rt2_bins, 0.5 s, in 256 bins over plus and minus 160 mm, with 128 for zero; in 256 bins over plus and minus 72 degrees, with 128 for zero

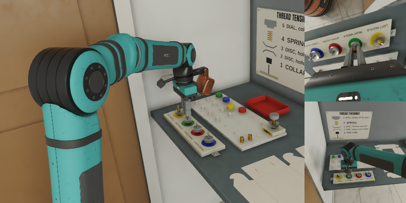R 543 475 62, 0 0 -100, -1 100 0, 12. Camera 163 -444 600, 24 87 -43, 94 -32 -14

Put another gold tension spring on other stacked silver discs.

0 128 129 123 128 128 128 235
